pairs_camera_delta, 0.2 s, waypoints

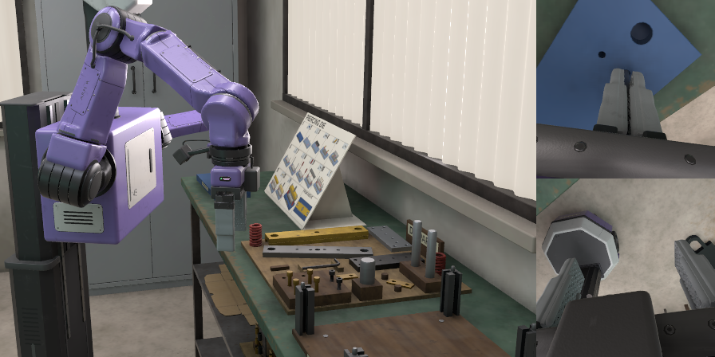R -61 93 1174, 0 97 25, -15 25 -96, 94. L -149 0 2290, 0 97 25, -67 19 -72, 7. Base. Camera 1404, 0 -97 -25

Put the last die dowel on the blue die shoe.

L: position x=+0 y=+6 z=+2 grip=-7 | base forward=+0 left=+0 turn_left=+0.0
